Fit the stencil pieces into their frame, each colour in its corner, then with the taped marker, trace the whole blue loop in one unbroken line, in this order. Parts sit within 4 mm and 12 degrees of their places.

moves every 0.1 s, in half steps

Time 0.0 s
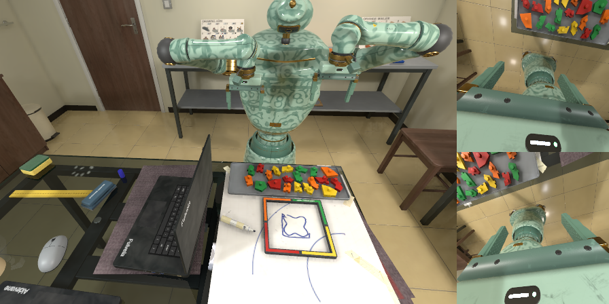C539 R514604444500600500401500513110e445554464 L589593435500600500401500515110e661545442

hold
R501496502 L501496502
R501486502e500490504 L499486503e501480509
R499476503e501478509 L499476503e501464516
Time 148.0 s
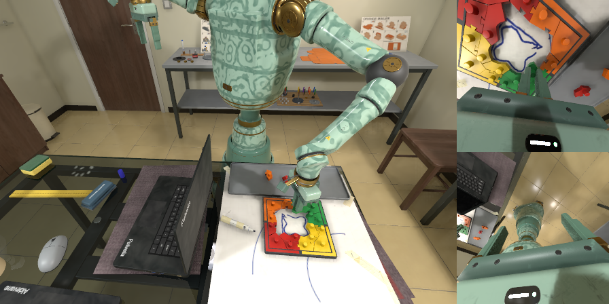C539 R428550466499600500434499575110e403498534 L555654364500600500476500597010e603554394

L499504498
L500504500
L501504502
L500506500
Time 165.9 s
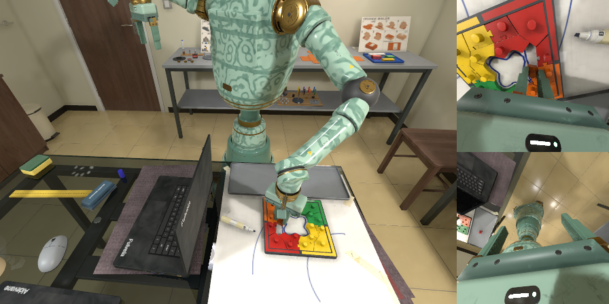C539 R428550466499600500434499575110e403498534 L540658354500600500417500556019e590568393

L501490502
L501474502
L503456512500500500505
L509440534500502500500
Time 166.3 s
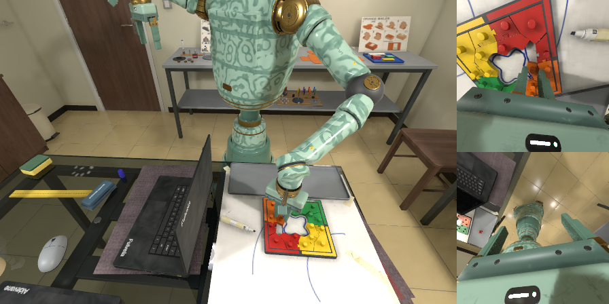C539 R428550466499600500434499575110e403498534 L541653356500600500418500557024e593564392

L516444563500504500500
L522468592500506500500
L528492610502506499500
L529500616502506499500
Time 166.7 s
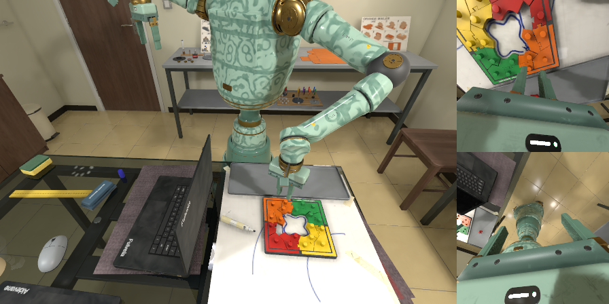C539 R428550466500600500434499575110e403498534 L545645373500600499420501560024e602550392

L527504612502506499500
L526508606503506501500
L519514580
L511522545
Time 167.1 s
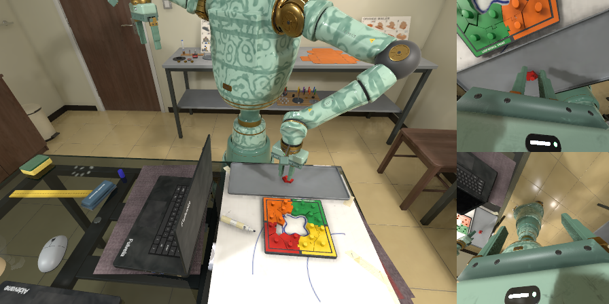C539 R428550466499600500434499575110e403498534 L550647394500600500422500563024e605545393

L504522518500500500500
L501514506
L501506502
hold
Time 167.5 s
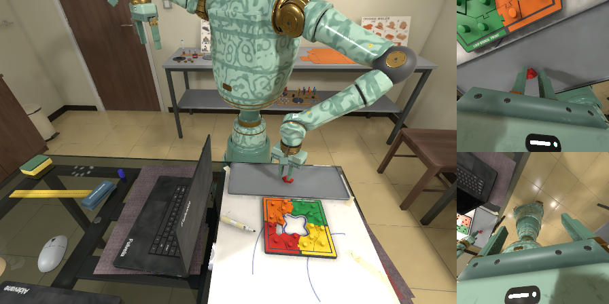C539 R428550466499600500434499575110e403498534 L550650397500600500422500563024e605549394

hold
hold
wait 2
L510508513
L516516523
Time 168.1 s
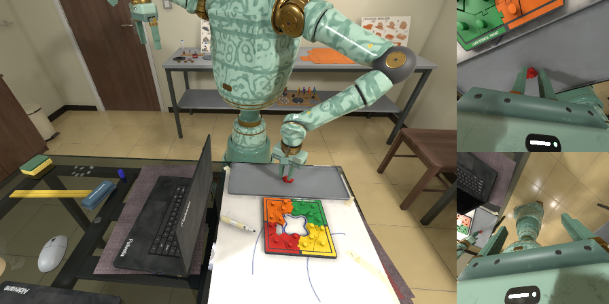C539 R428550466499600500434499575110e403498534 L552652398500600500422500563024e605549394

L515522521
L510524513
L503520505
L501512502500500500483
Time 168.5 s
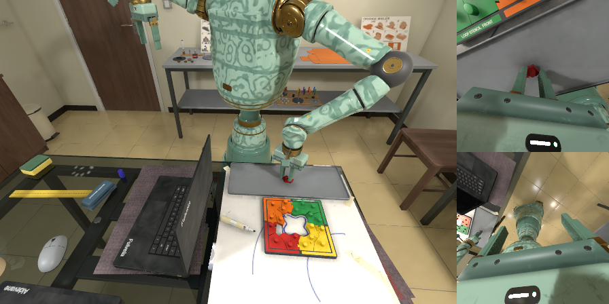C539 R428550466499600500434499575110e403498534 L553656401500600500422500563024e606552396

hold
hold
hold
L500498500
L500482500
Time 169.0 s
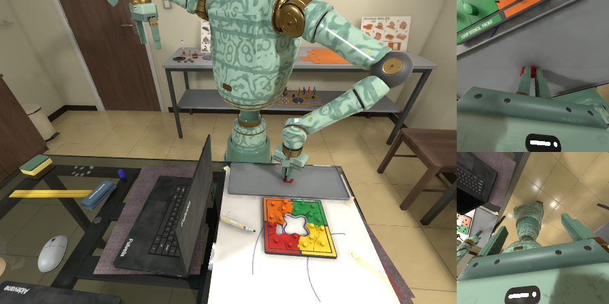C539 R428550466499600500434499575110e403498534 L553656400500600500422500562010e606552397

L498462497500496500500
L493442474500478500500
L486434447500456500500
L479454424500432500500
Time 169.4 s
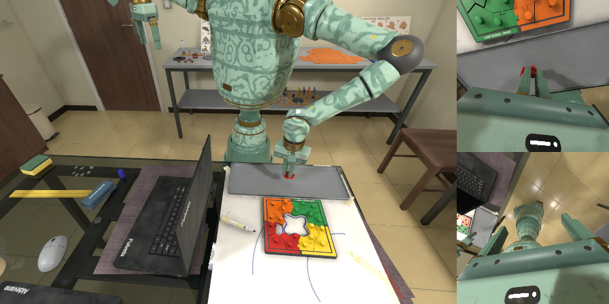C539 R428550466499600500434499575110e403498534 L551644393500600500410501543010e605542392

L475482410501416502500
L475498407501410502500
L476500411500412500500
L475498414500410500500
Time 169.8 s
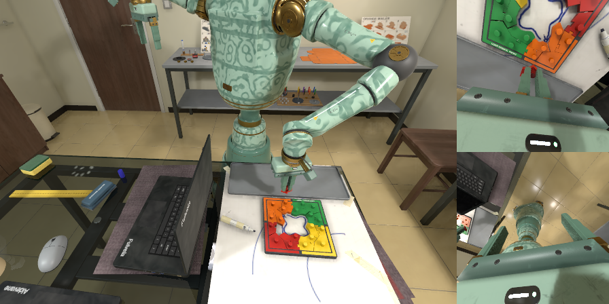C539 R428550466499600500434499575110e403498534 L546644373500600501402500479010e603547391

L476498416498410501500
L476498411497410499500
L475502410497412499500
L476520411498420501500
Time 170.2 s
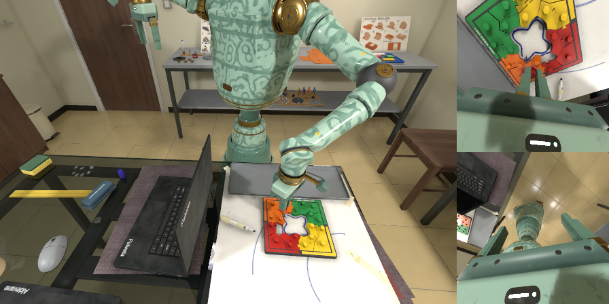C539 R428550466499600500434499575110e403498534 L541644354500600500436500423010e596558391

L479540421498430501500
L485546453497458499500
L494540483
L501524497497500499500
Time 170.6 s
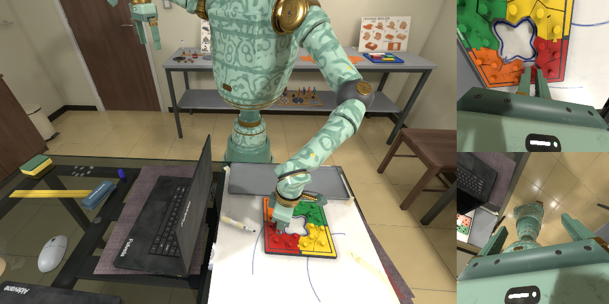C539 R428550466499600500434499575110e403498534 L538653346500600500458500409010e586568391

L503512501
hold
hold
hold
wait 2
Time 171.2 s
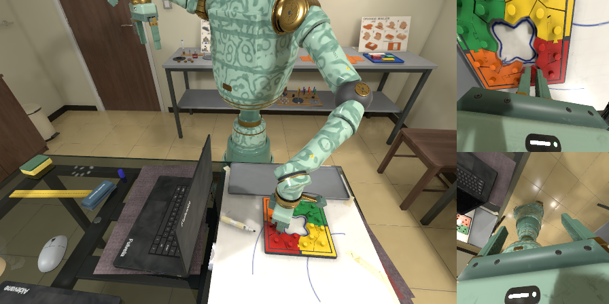C539 R428550466499600500434499575110e403498534 L538654346500600500458500409010e585569392

L502502499
L502504499
L500504500
L501504502
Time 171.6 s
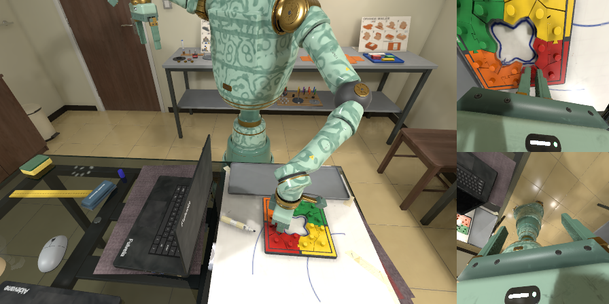C539 R428550466499600500434499575110e403498534 L539655345500600500458500409010e585570392

L503504501
L503506501
hold
hold
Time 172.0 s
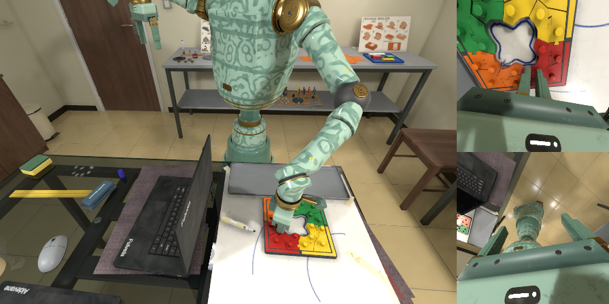C539 R428550466499600500434499575110e403498534 L539656345500600500458500409010e585570392

hold
L500502500
L499506498
L500508500
L500506500
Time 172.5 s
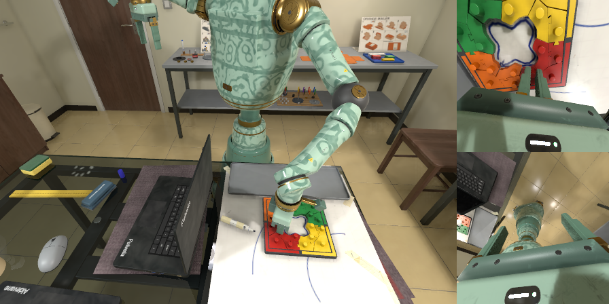C539 R428550466499600500434499575110e403498534 L539657345500600500458500409010e584571392

L500504500
L500504500
hold
hold
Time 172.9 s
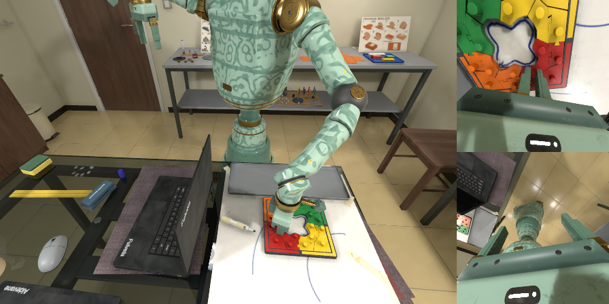C539 R428550466499600500434499575110e403498534 L539658345500600500458500409010e583571392

L501502502500500500510
L501502502500500500508
hold
hold
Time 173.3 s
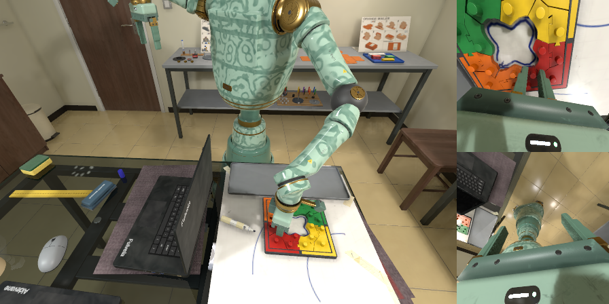C539 R428550466499600500434499575110e403498534 L539658345500600500458500409020e583572392

L500488500
L500472500
L493448507501500502527
L481420519504500507500
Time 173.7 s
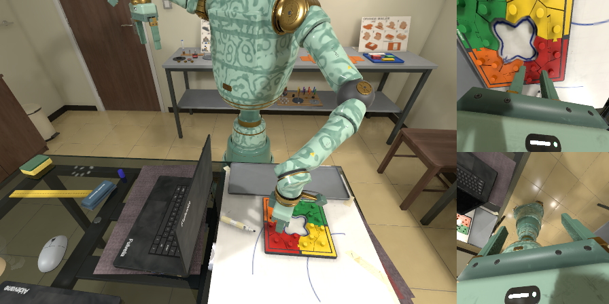C539 R428550466499600500434499575110e403498534 L538650346499600500458500409044e586568391

L459414537507500515500e534462493
L435428559510500520500
L417462556513498525500
L408502526513498525500
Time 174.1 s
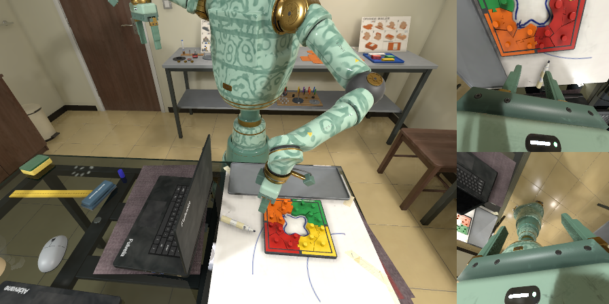C539 R428550467499600500434499575110e403498534 L523638356484598507459499409045e591563391

L409534490511498521500
L420556465
L441558466503500505500
L471546483
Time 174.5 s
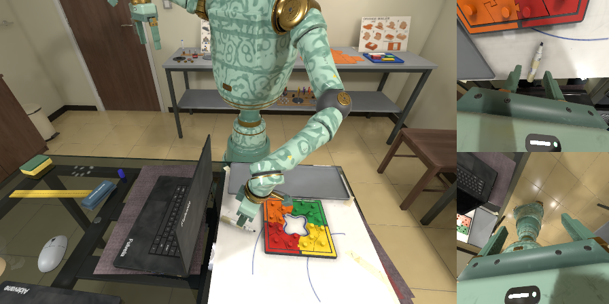C539 R428550466499600500434499575110e403498534 L509650350477597512459501409045e573575391

L491530494
L499518498
hold
L500502500
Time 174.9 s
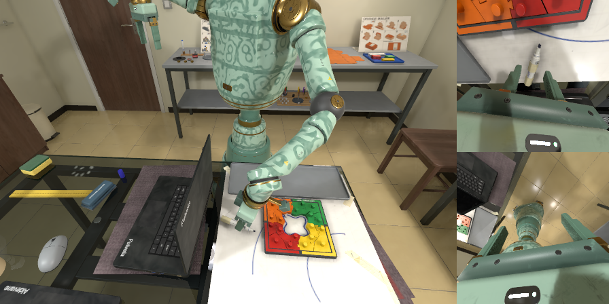C539 R428550466499600500434499575110e403498534 L508653350477597511459501409045e570577392

hold
hold
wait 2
L500512500500502500496
L501524502500506500490
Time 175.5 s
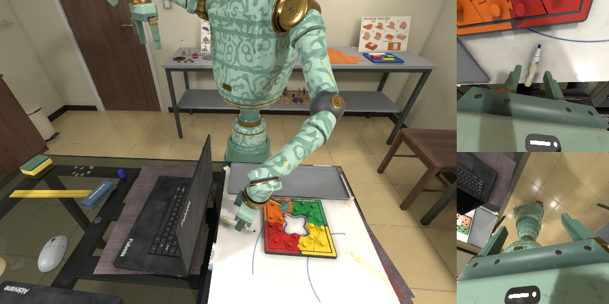C539 R428550466499600500434499575110e403498534 L508654350477597511459500409042e569577392

L497528502
L497526502498502501496
L497520502
L499514503500500500496
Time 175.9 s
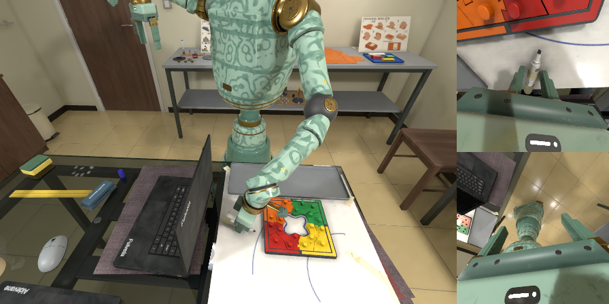C539 R428550466499600500434499575110e403498534 L508660350477597511456500410031e566579393

L498506501
L498502501499500498479
hold
L501500502500500500500
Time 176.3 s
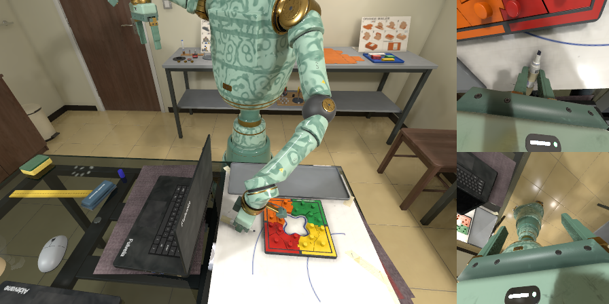C539 R428550466499600500434499575110e403498534 L507660350477597511456500410020e565580393

hold
L501498502
L504480502
L512460509500502500500
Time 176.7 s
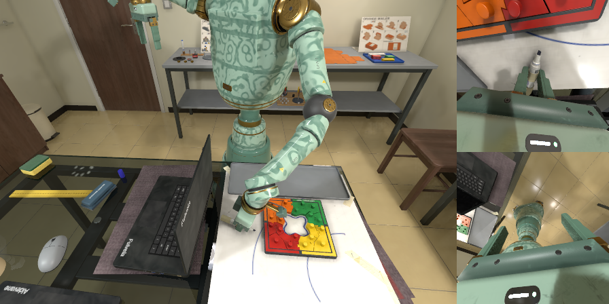C539 R428550466500600500434499575110e403498534 L508659351477597511456500410020e566579393

L536446525500512500500
L558442544500528500500
L563444548501556502500
L550454539503582501500
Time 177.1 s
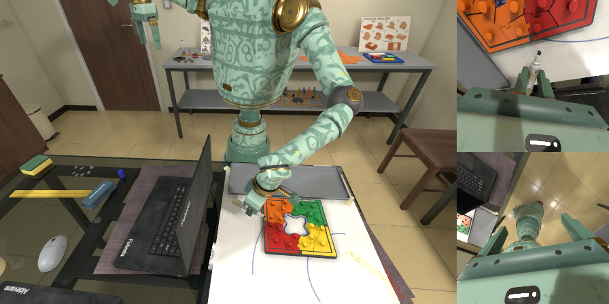C539 R429550466500600500434499575110e403498534 L518647358479597515438499422020e583572393

L517490508503594498500
L483526473502590499500
L462542446500568500500
L459546434499544498500
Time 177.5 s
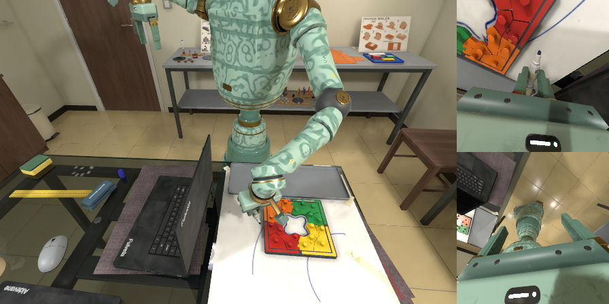C539 R428550466499600500434499575110e403498534 L517650354492596525404500471020e568574390

L468546449499524498500
L481542474
L493532488
L498520497
